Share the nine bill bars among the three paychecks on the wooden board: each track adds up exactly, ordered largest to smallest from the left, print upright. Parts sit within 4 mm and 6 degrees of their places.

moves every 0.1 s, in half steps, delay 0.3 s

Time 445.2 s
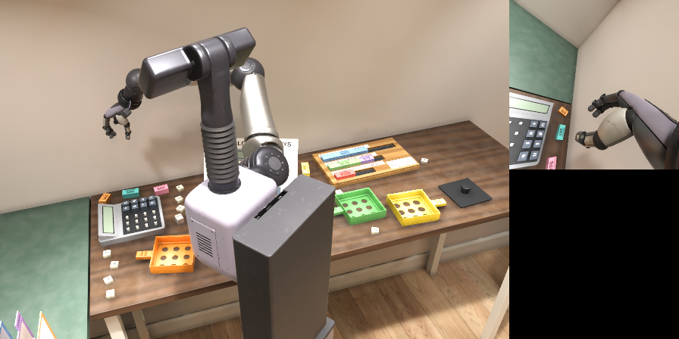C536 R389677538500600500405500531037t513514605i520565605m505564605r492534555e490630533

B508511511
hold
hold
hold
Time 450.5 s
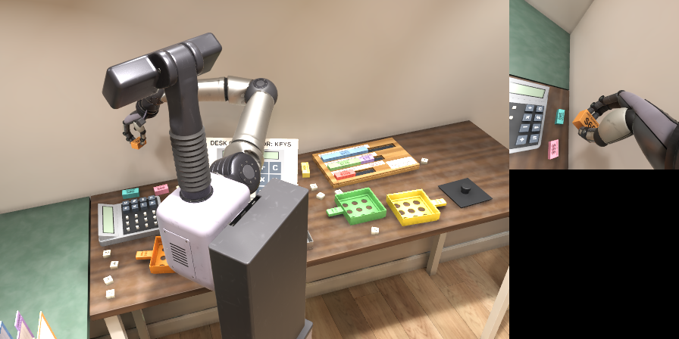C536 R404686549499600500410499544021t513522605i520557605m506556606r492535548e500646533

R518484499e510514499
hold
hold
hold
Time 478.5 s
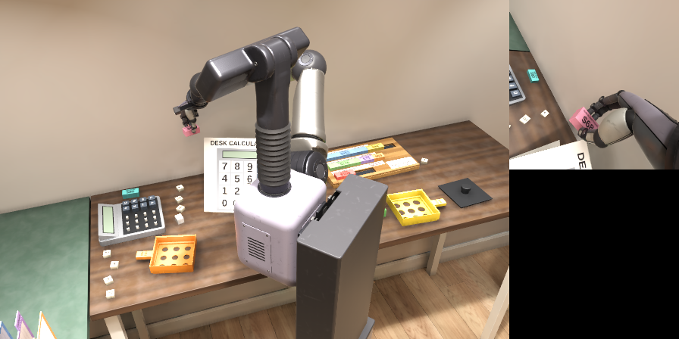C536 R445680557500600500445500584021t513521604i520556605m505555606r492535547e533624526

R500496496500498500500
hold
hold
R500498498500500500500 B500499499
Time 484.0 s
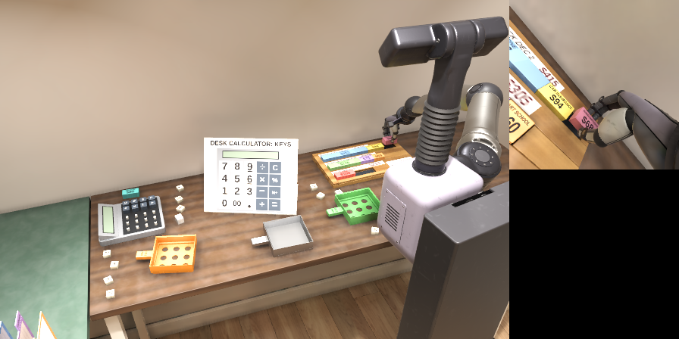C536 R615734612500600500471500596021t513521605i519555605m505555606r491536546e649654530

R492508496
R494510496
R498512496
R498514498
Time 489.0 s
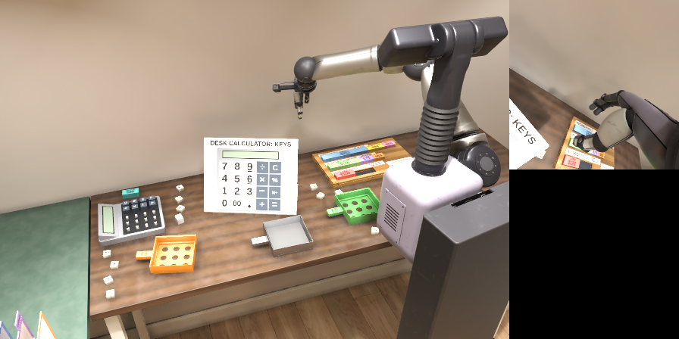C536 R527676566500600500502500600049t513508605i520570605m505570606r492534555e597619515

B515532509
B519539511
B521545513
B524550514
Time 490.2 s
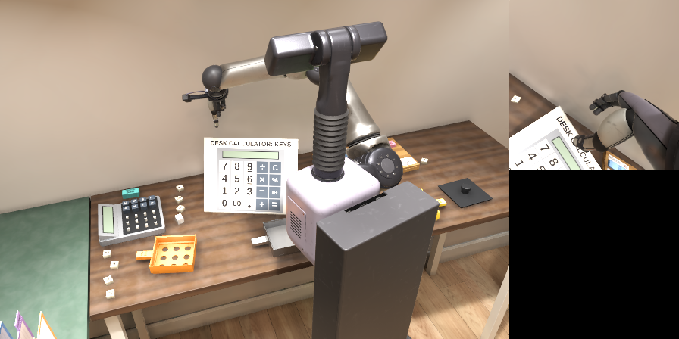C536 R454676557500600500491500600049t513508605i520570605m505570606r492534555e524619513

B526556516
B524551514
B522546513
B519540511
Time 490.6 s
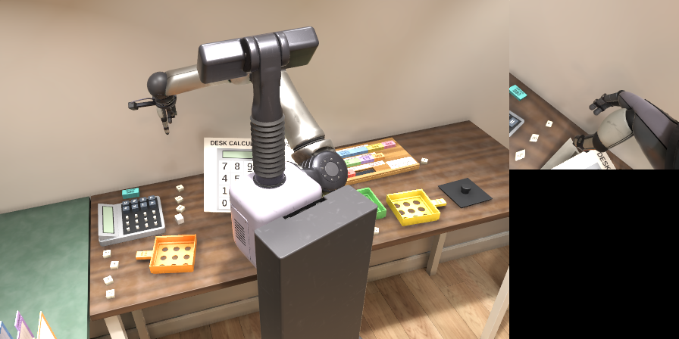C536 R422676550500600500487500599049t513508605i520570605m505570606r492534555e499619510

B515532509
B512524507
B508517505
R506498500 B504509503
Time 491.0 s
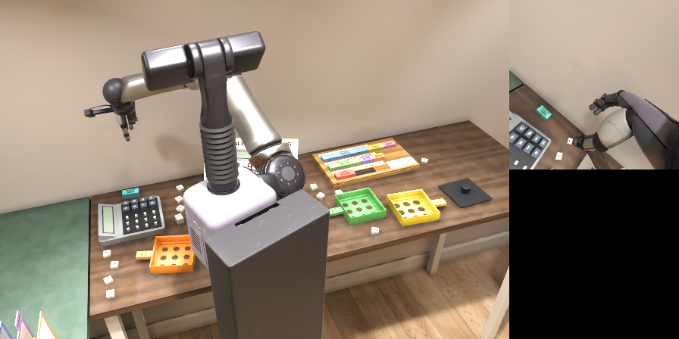C536 R393676543501600500482500598049t513508605i520570605m505570606r492534555e470619506

hold
hold
hold
hold
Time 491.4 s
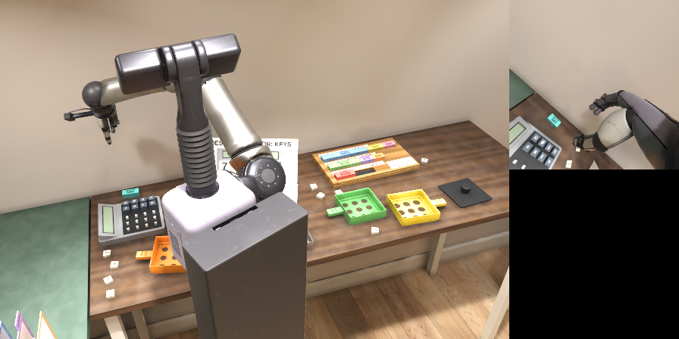C536 R385676540501600500481500598049t513508605i520570605m505570606r492534555e464619505

hold
hold
hold
R502502500
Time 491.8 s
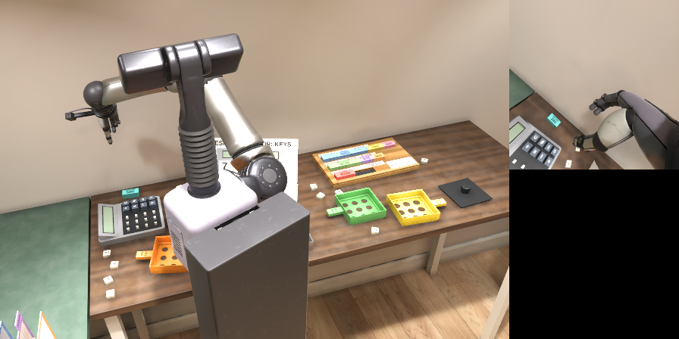C536 R385676540500600500481500598049t513508605i520570605m505570606r492534555e464619505

R500526506
R497558514
R494600526
R494632534e470554528
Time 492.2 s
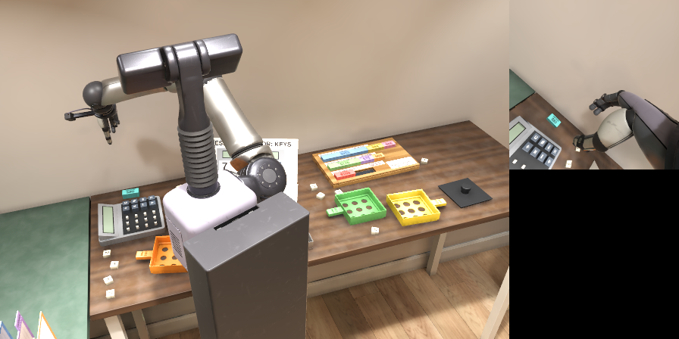C536 R385677540500600500481500598049t513508605i520570605m505570606r492534555e464619505

R494654540e464570532
R496662542e460580532
R496660542e458588528
R496654538e461592524
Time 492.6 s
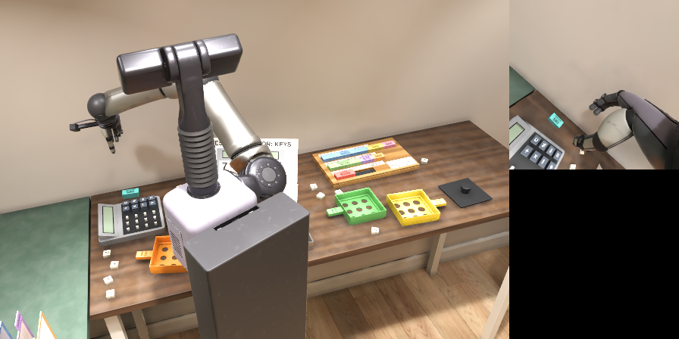C536 R385692545500600500481500598049t513508605i520570605m505570606r492534555e460626509

R496638532
R496618526
R497590518
R497566512
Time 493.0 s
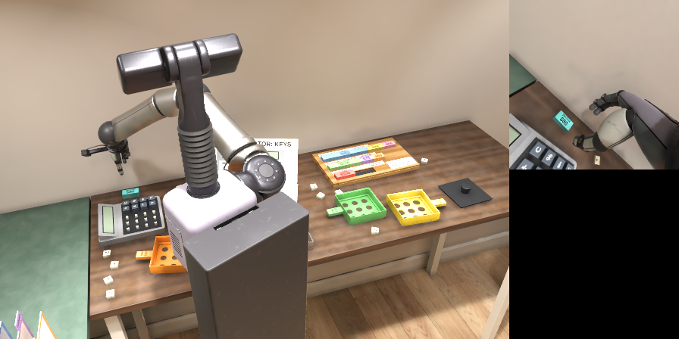C536 R384715551501600499481501598049t513508605i520570605m505570606r492534555e455637512

R498538506
hold
R500506500
hold
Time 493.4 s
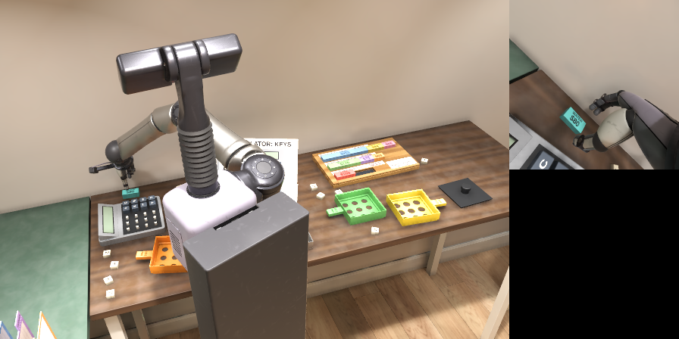C536 R383732555500600499481501598049t513508605i520570605m505570606r492534555e450649514

hold
hold
R500508500508502502500
R498520502514500503500
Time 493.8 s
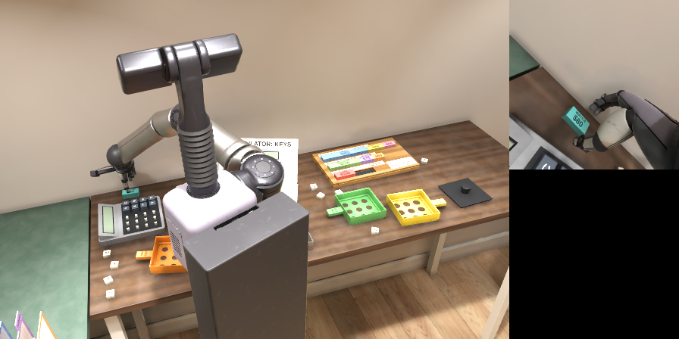C536 R383734555500600500481500598049t513508605i520570605m505570606r492534555e450650514

R498532502518500505500
R498540502518500503500
R500540500
R500538498
R500528500
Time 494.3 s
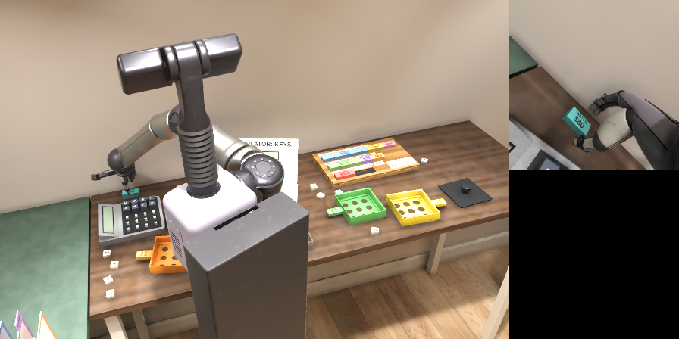C536 R383737556499600506481494598049t513508605i520570605m505570606r492534555e447652512

R500520498
R500510496496500500500
R502504492490500499500
R503500490484500497500
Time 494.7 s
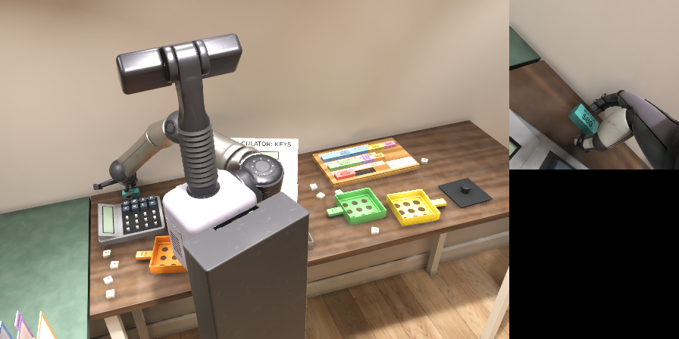C536 R383743556498599510482490598049t513508605i520570605m505570606r492534555e445655511

R503498488484500497500
R501496490488500497500
R500496494492500500500
hold
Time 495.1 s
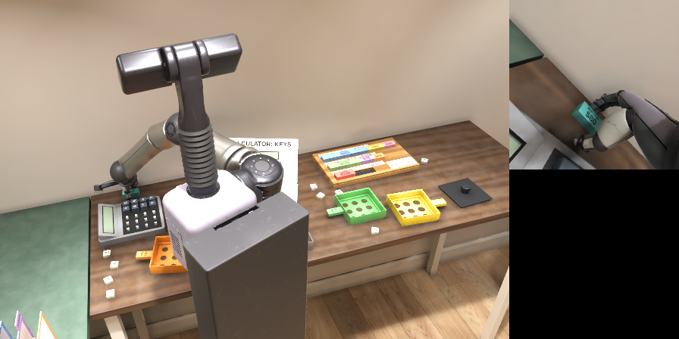C536 R383744556499600506482494598049t513508605i520570605m505570606r492534555e446656511

hold
hold
hold
R500498502t500502500i500499500m500499499
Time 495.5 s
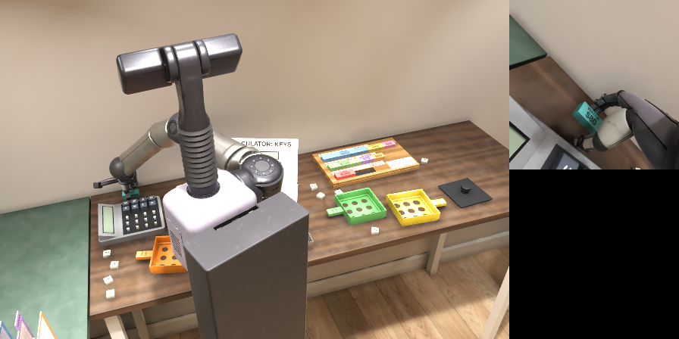C536 R383744555500600500482500598049t513508605i520570605m505570606r492534555e447657513

R500500506500498500500t500507500i500497500m500496499r500500499
R500500508t500505500i500495500m500495500r500500501
R499500510t500505500i500495500m500495500
R498498508t500504500i500495500m500495500r500500501
Rt500504500i500495500m500495500
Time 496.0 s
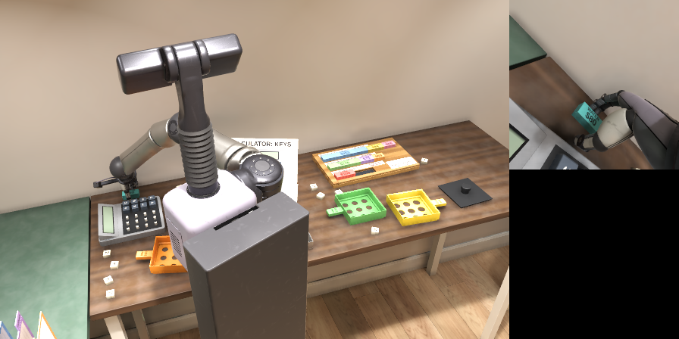C536 R383744555499600500481500598046t513510605i520569605m505569605r492534555e447657513

R500498502t500504500i500495500m500495500
Rt500504500i500495500m500495500
Rt500504500i500495500m500495500
Rt500505500i500495500m500495500
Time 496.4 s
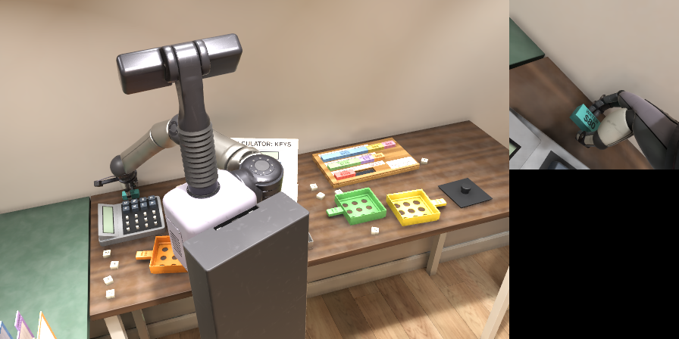C536 R383744557499600500481500598034t513516605i520563605m505563605r492534556e447658513

Rt500505500i500495500m500495500
Rt500501500i500499500m500499500
R500494498t500505499i500498499m500499499r500500499
R506470496t500510497i500496498m500497498r500500497e510476507
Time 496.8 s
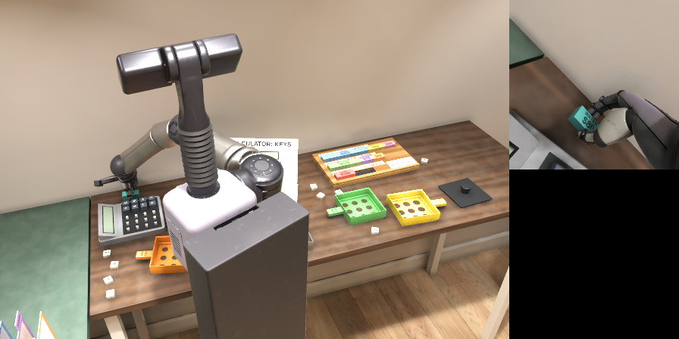C536 R383744557499600500481500598024t513520605i520557605m505557605r492534556e447658513

R514438495502498500500t501513497i499494499m500495498e523446511
R529400482502490500500t501511497e543402513
R544374461500480500500t501511497m500494498r500500498e566368508
R558374431500466500500i500493498r500500498e582356501
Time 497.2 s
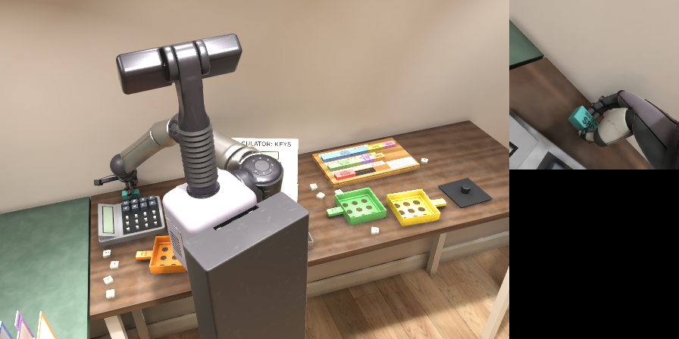C536 R383741557500600500481500598022t513522604i520556605m505556605r492534553e449655514

R568390406500452500500r500500498e593362493
R568418396500448498500e589386487
R562440399498448498500i499495498r500500498
R549460417498458498500
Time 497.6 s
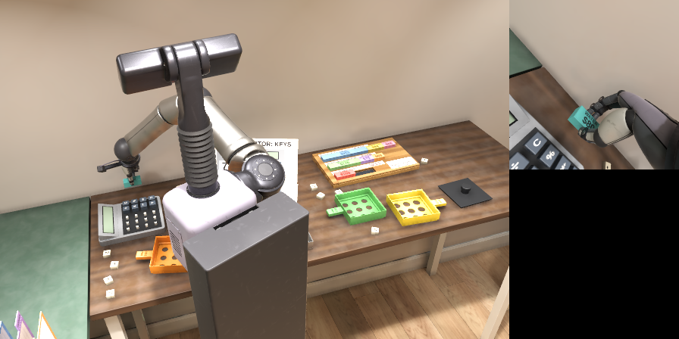C536 R390725551499600501469499595021t513522604i520556606m506556605r492534552e456639515

R534474438498468498500
R520486459498480500500r500501498
hold
hold
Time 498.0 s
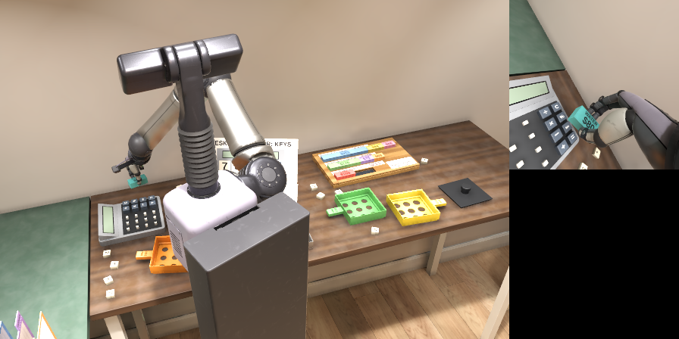C536 R399715535499600500444499583021t513521604i520556605m506556605r492534549e470622512

hold
R500498498i499494499r500501499
hold
hold
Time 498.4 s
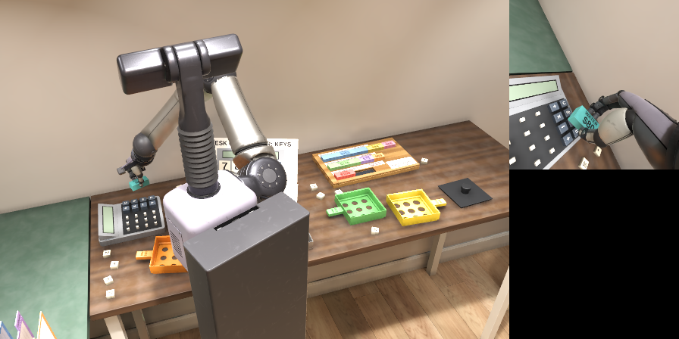C536 R401714533499600500440500580021t513521604i520556605m506556605r492535548e472621512

B494496494
B484489483
B472482470
B461476459
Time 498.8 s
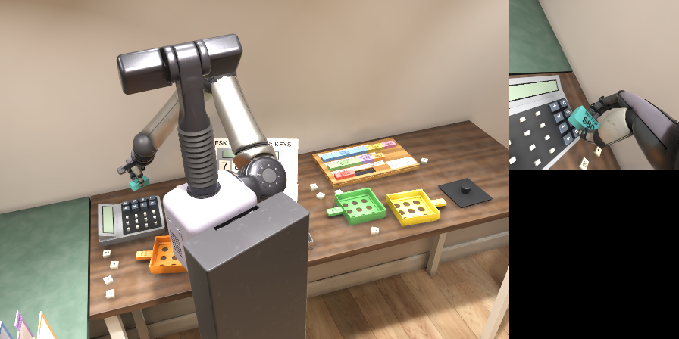C536 R401714533499600500440500580021t513521604i520556605m506556605r492536547e472621512

B453471451
B449468447
Rt502511497 B447468445
B448468445
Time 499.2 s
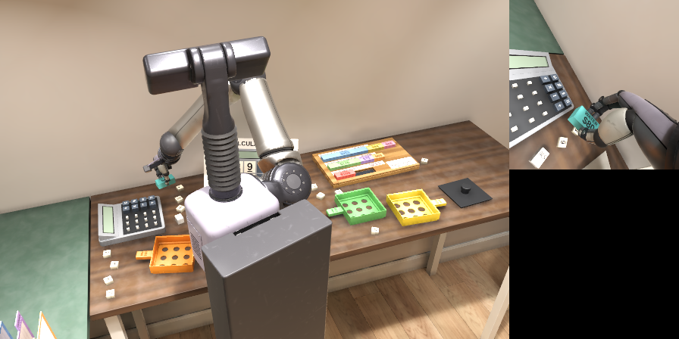C536 R431714534499600500450500587021t513521604i520556605m506556605r492536547e500620504

B452470449
B459474456
B467480466
R492500502500500498500 B479487477
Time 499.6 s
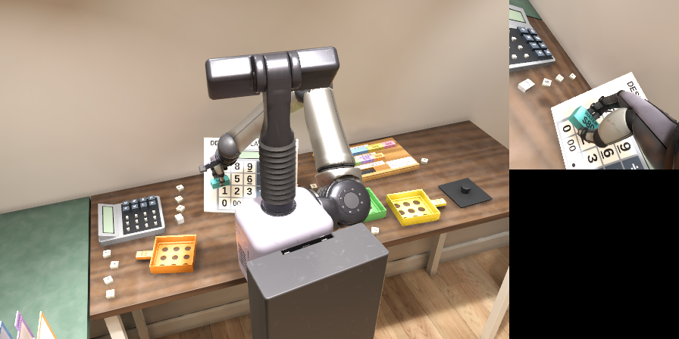C536 R469714530499600500463500593021t514521604i520556605m506556605r492536547e528621493

B491494490
hold
hold
hold
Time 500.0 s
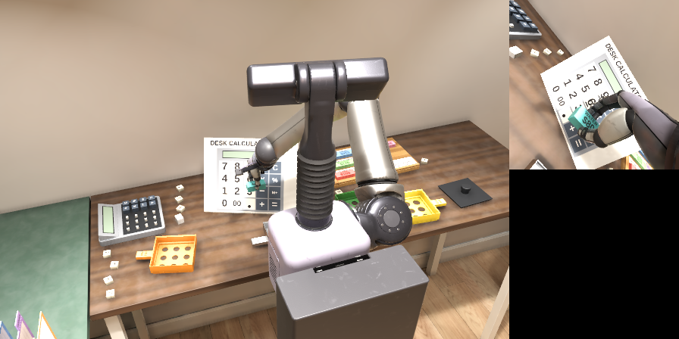C536 R492713524499600500472499596021t514521604i520556605m506556605r492536547e551621481

hold
hold
hold
hold
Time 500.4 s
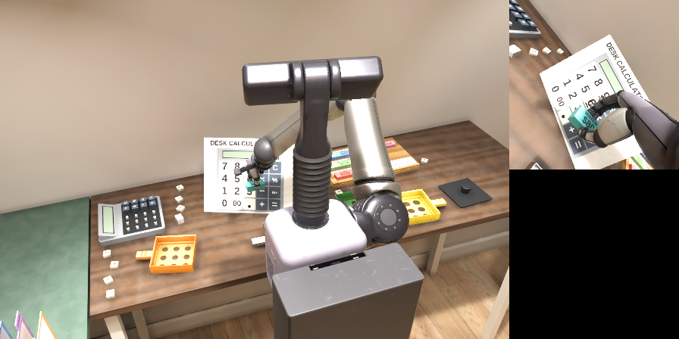C536 R491714525500600500472500596021t514521604i520556605m506556605r492536547e551621480

R506470502
R522440507
R561424520
R604430534
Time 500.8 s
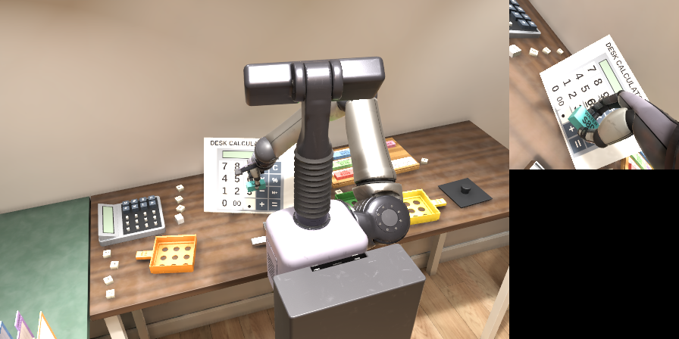C536 R491713525500600500472500596021t514521604i520556605m506556605r492536547e551620480

R640452544e628490475
R661474549e636508476
R669490548e638520472
R674498544500500498500e632530468
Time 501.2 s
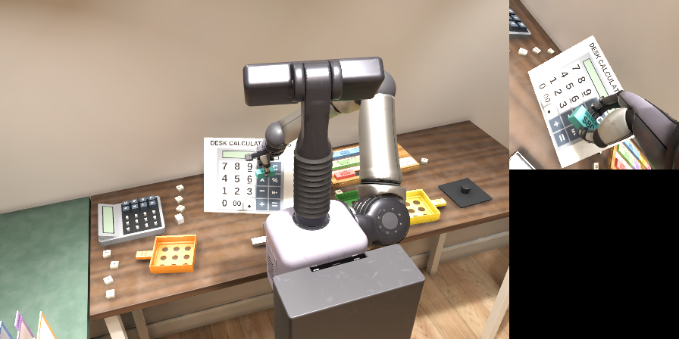C536 R501703528500600500472500596021t514521604i520556605m506556605r492536547e560616476

R669500550e622540467
R667500560e612552472
R658500577e595564484
R653502593e576574498
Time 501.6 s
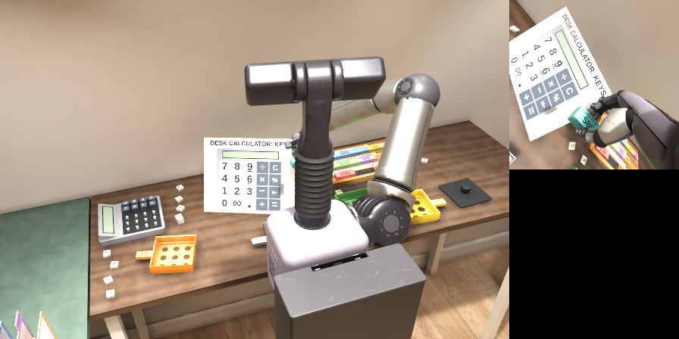C536 R528701536500600500472500596021t514521604i520556605m506556605r492536547e582618472

R644502605e555580513
R640508612e534582528
R632530612e514584541
R620558605e497588552
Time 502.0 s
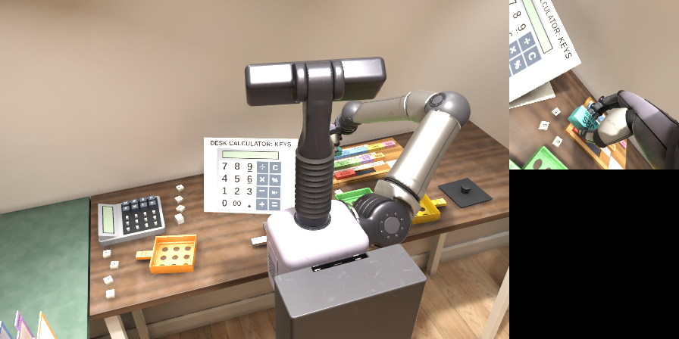C536 R556701551499600500472500596021t514521604i520556605m506556605r492536547e600630469

R597596586
R572622564
R546632539
R525622521
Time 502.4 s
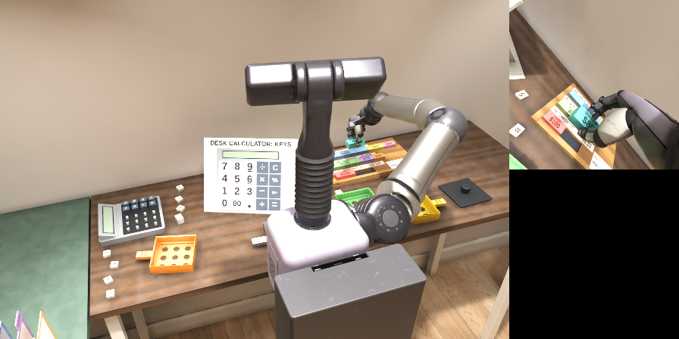C536 R576709568500600499472501596021t514521604i520556605m506556605r492536547e601644477

R510600509
R502574502
R498544498
Rt500511497
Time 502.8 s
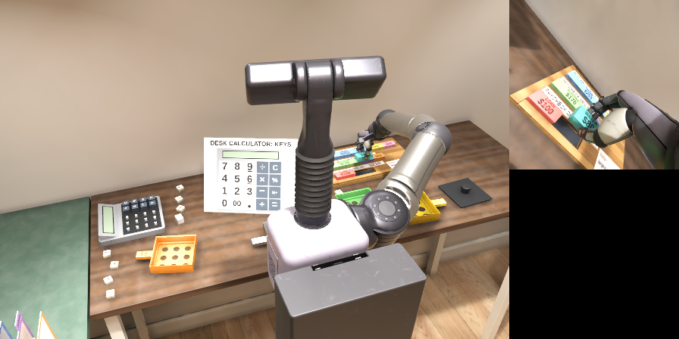C536 R582726573500600499472501596021t514521604i520556605m506556605r492536547e598654482

hold
hold
hold
hold
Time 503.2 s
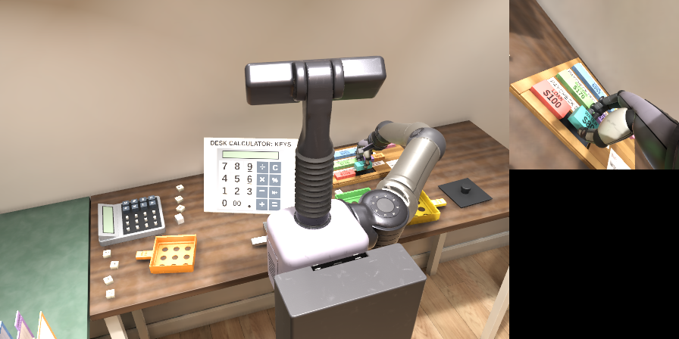C536 R583734573500600500472500596021t514521604i520556605m506556605r492536547e597659484

hold
R496498498
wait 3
R496504498500496502500
R494512498500494504500
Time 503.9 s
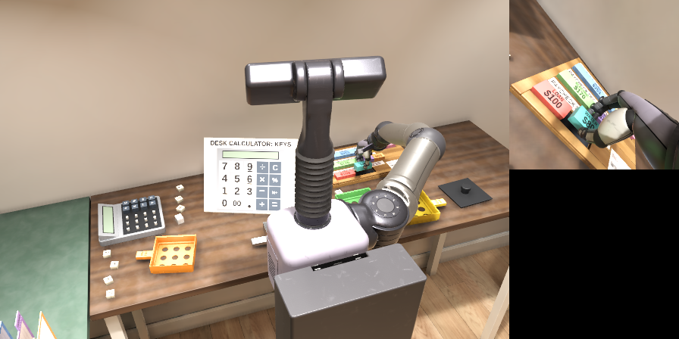C536 R582734573500600500472500596021t513521604i520556605m506556605r492536547e597659484

R496518498
R498522498500496504500
R498522498
R498520498
R494516496
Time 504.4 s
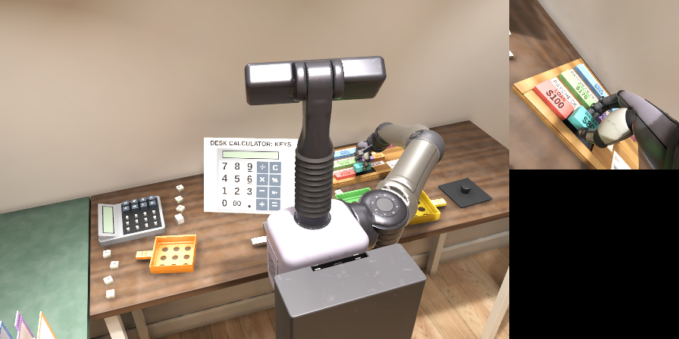C536 R582736573498600500469500595021t513521604i520556605m506556605r492536547e596662484

R494510496
R494508496
hold
hold
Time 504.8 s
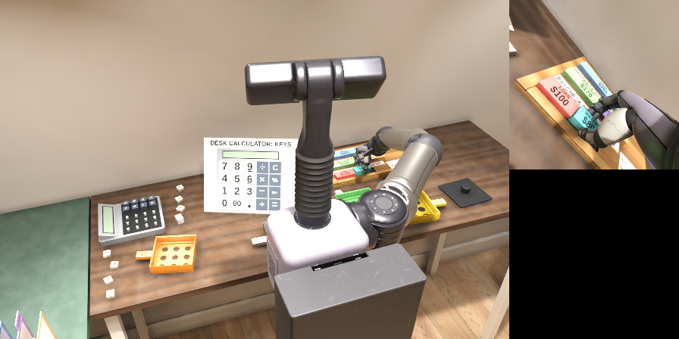C536 R582739573498600500469499595021t513521604i520555605m506555605r492536547e596664485

hold
Rt501509498i500496498m499497499
R496496498t500503500i500499500m500499500
R496494498t500499500i500501500m500501500
R496488498t500498500i500502500m501502500
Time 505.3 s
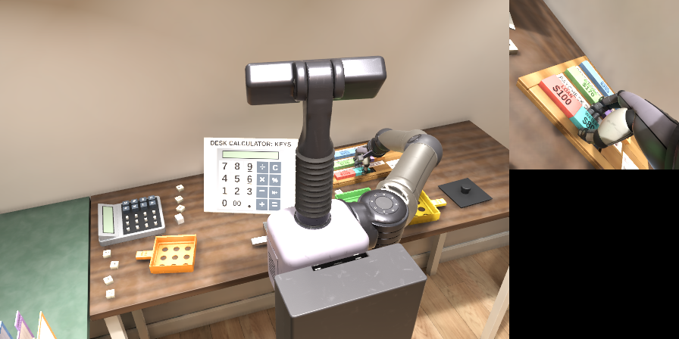C536 R581740573498600500469500595022t513521604i520555605m505555605r492536547e596664485

R498466498t500497500i500503500m500503500
R496440494500496500500t500496500i500504500m500504500
R480416473500476498500t500495500i500507500m500506500r500499504
R457408445500452498500t500497500m500505500
R435426420500428498500m500504500r500499505
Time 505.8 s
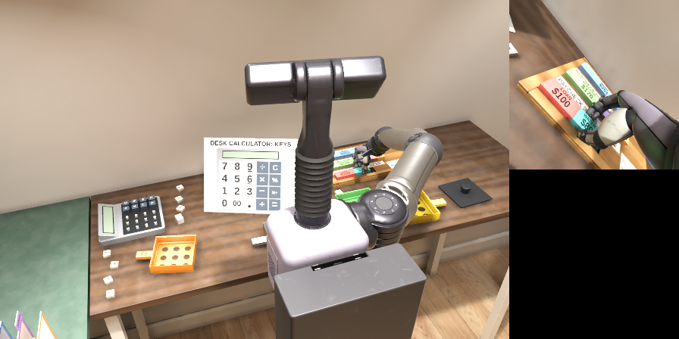C536 R581736573497600500468499595028t513517604i520559605m506559605r492536547e597662484

R419452403500412500500r500499505
R412476395500402500500e538514468
R408490392500398500500
R406496392500396500500r500500501
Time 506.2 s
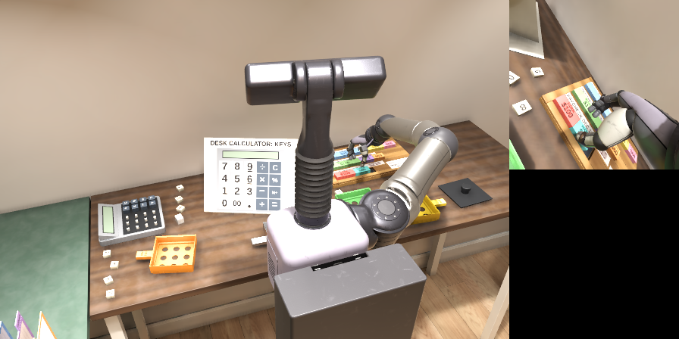C536 R574726565499600499445500584037t513514604i520564605m506564605r492534552e602656480

R406496394500396500500
R406498398500396500500
R404498402500396500500
R403498408500398502500
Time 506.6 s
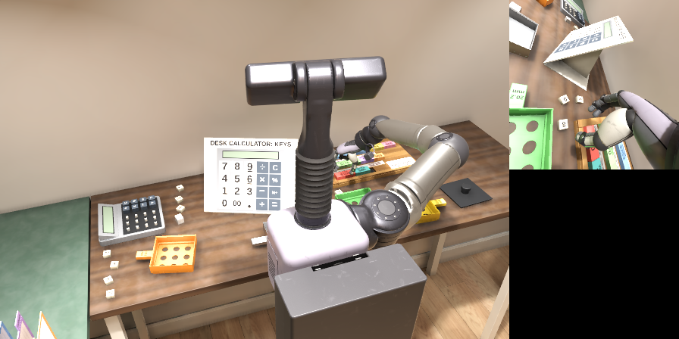C536 R560724549500600499410500543037t513514604i520564605m506564605r492534555e607658475

R403500414498398502500
R402500420498398502500
R402500426500398500500e429500550
R402498432500398500500e419504551
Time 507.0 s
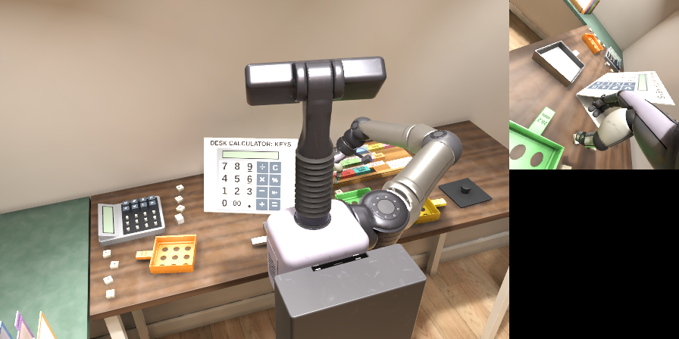C536 R545724534500600500401500489037t513514604i520564605m506564605r492534555e604658478

R402498436500398500500
R399498442500400500500
R399500444500400502500
R401498448500402502500
